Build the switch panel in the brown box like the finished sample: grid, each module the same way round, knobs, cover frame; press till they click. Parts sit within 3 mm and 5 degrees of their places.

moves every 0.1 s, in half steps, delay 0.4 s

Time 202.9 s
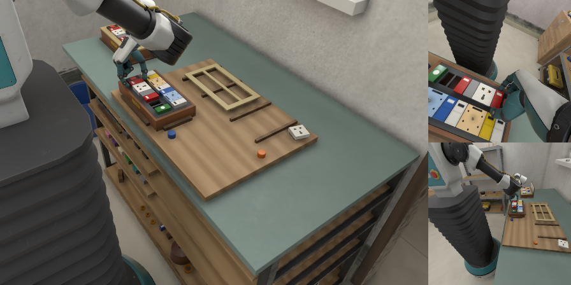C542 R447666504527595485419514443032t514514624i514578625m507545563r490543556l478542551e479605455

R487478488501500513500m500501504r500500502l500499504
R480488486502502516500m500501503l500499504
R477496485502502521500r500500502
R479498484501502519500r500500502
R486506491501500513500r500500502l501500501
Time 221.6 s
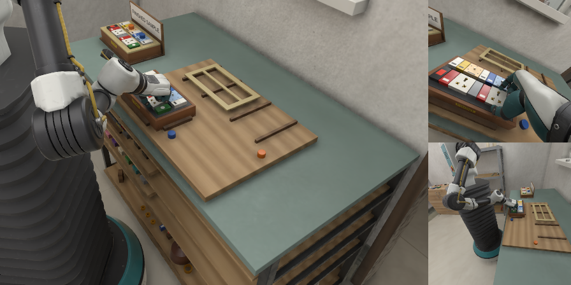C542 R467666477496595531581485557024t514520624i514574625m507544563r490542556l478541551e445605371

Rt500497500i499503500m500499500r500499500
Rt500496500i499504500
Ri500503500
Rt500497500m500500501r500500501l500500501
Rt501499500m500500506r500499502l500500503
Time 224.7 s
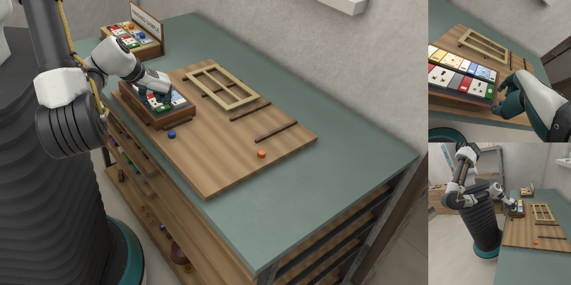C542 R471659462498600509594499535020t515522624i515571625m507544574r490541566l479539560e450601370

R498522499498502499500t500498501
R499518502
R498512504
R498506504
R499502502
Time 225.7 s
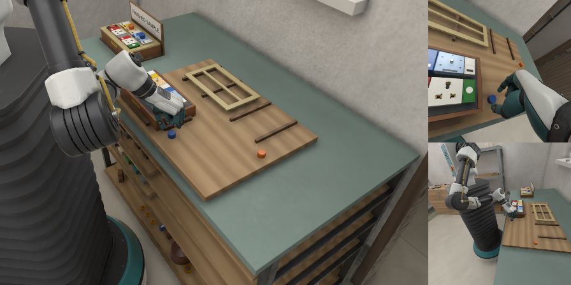C542 R480671453500600500600500506017t515524625i515569625m507544574r490540566l478539560e452604373

R498524504
R498520504
R498514504
R497510501
hold
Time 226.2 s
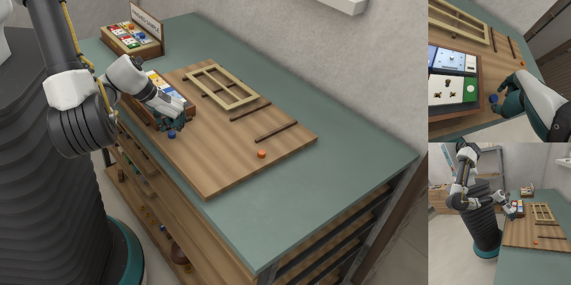C542 R480674453500600500600500506017t515524625i515569625m507544574r490540566l478539560e450605374

hold
hold
Rt500506500i500497501
hold
Rt500506500i500496500
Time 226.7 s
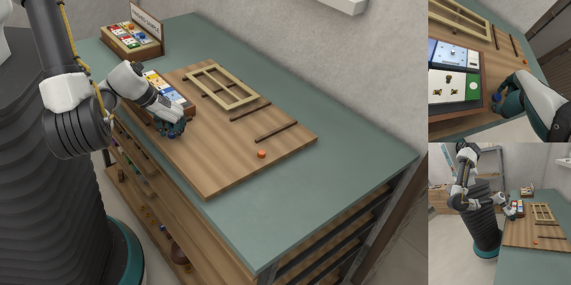C542 R480677453500600500600500506017t515524625i515569625m507544574r490540566l478539560e447607374

Rt500505500i500493500
R499498502t500505500
Rt500504499i500495499l500500499
Rt501510497i501491497m500500498r500500498l501500498
Rt501515495i502486495m500500497r500500497l501500497
R497488501t501515495m500500497
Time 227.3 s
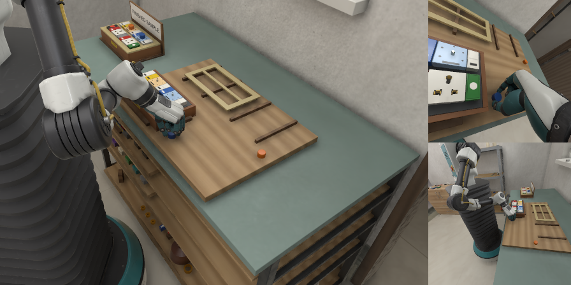C542 R480677453500600500600500506009t515530625i515566626m507544574r490540566l478539560e448607374

R496468503t501517495i502484495m500500497r500500497l501500497
R497440510t501516495m500500497r500500497
R497410519m500500497l501500498
R496408544500498500500m500500497r500501497l500500498
R496436573
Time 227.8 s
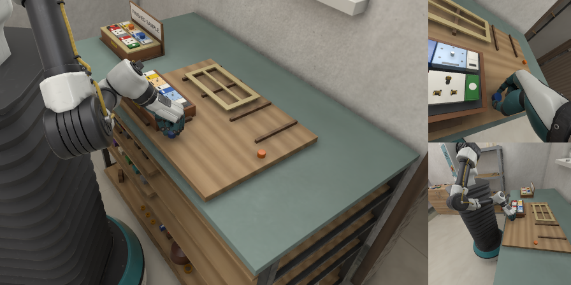C542 R480676453500600500600500506008t515531624i515564626m507544571r490540563l479539557e448607374

R494466593m500500497r500501497l500500498
R492488596498498499500
R494496590m500500497r500501498l500501498
R494498577
R496498557500498500500
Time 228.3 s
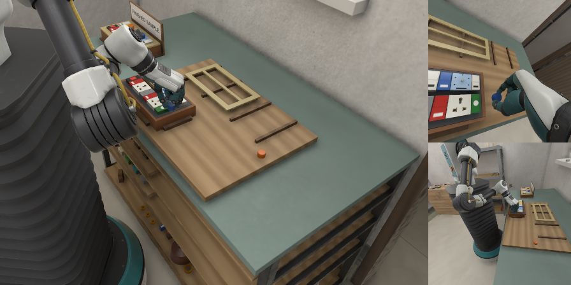C542 R480657465500600501600500507008t515531625i515564626m507544567r490541559l479539554e458607380

R498498537m499501499r500501499l500501499
R498502520
R498508508
R498510504
R497508501
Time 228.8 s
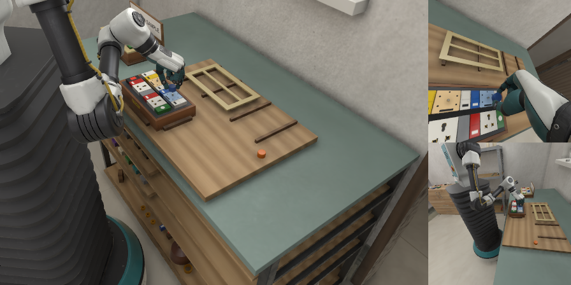C542 R479657485500600500600500509008t515531625i515564626m507544563r490542557l478540552e445626403

R497506501
hold
R499500502
hold
hold
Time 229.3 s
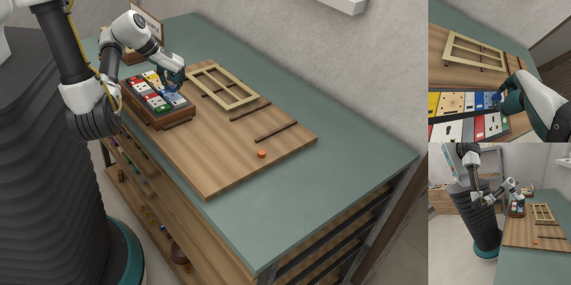C542 R479659486500600500600500509008t515531625i515564626m506545563r490542556l478541551e443627406

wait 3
R496500503
R494502503
R494504503
R496506503
R499506502
R497506501
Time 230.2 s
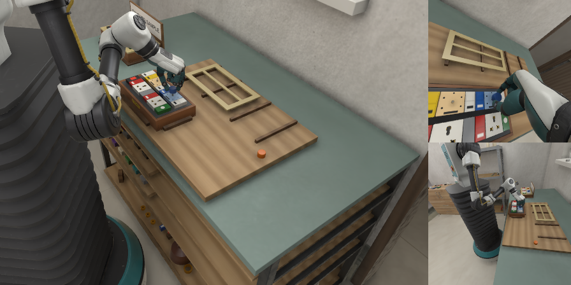C542 R478660486500600500600500509008t515531625i515564626m506545563r490542556l478541551e443627406

R497506501
R497506501
R499504502
R499502502
hold
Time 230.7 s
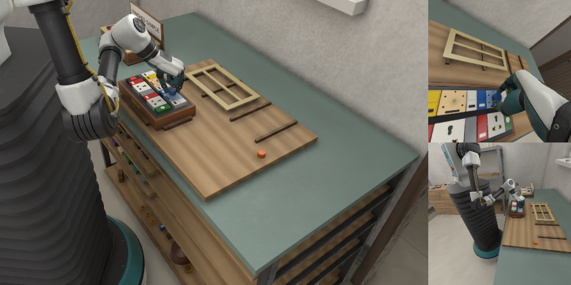C542 R478662486500600500600500509008t515532625i515564626m506545563r490542556l478541551e442627406

R497498501
hold
hold
Rt501512497i502488497
Rt500504499i500496499
Rt500499500i500501500
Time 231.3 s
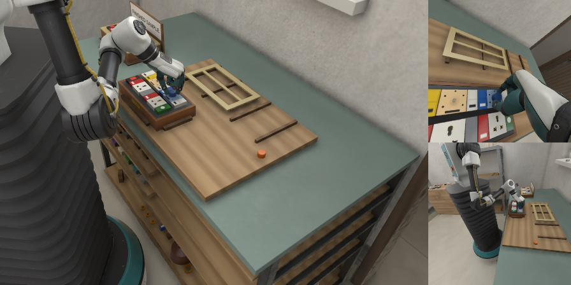C542 R478663486500600500600500509008t515532624i515564626m506545563r490542556l478541551e441627405

Rt500497500i500503500
Rt500495500i500505500
Rt500493500i500505500m500499505r500500503l500500503
Rt500496500i500502500m500499504r500499504l500499503
Rm500500506r500500505l501498506
R499496502i500498500m500500503r500499504l501499503
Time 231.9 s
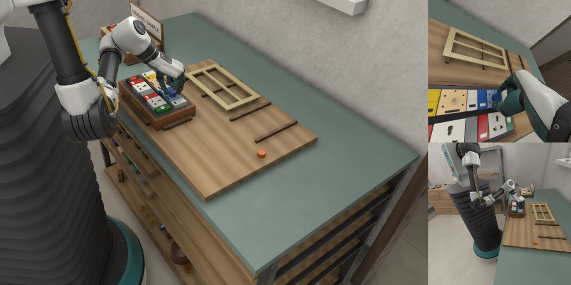C542 R478663486500600500600500509012t515529625i515567626m506545563r490542556l478541551e441627405

R501484503m500498505r500500503l500500503
R508472502m500499504l500500502
R521478503r500500502
R533492502m500500502
R526502503m500501502r500500502l501500501
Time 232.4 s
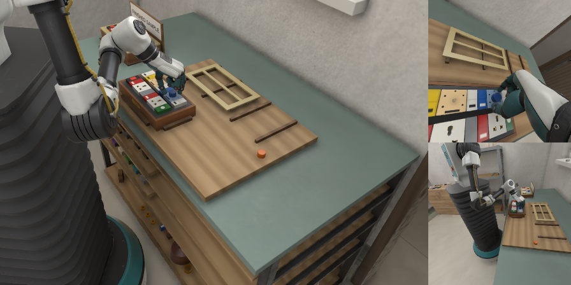C542 R478663486500600500600500509018t515524625i515570626m506544569r490541562l478540556e441627405

R508510502r500499501
R496516503r500499501
R495520502r500499501l500500501
R498520499t501500500
hold
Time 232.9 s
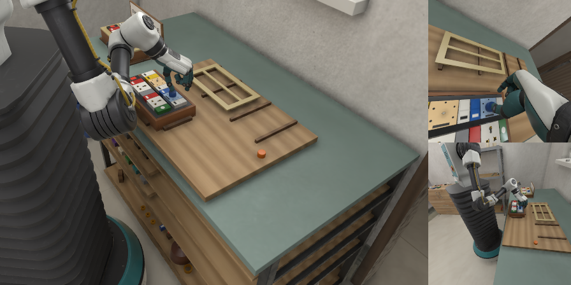C542 R484660487500600500600500509017t515524625i515569626m506543573r490541565l479539559e452624405

Rt502498501
R500518500t503498501
R501514498t503497501i500500499
R509494496497504496500
R523474495497510496500t504497501
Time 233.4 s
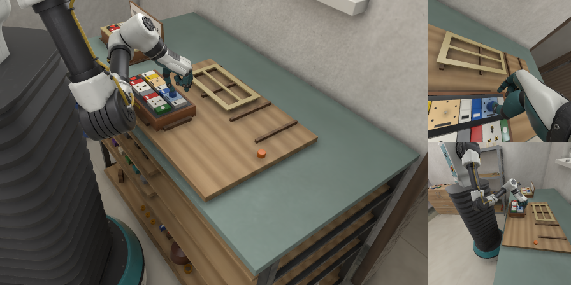C542 R484661487499600501600500509016t513526624i515569626m506543574r490540566l479539560e452624405

R551468494492514498500t501499500
R577476490484518500500t499501500
R601486483480524498500
R616492475480530496500
R625494468476536494500
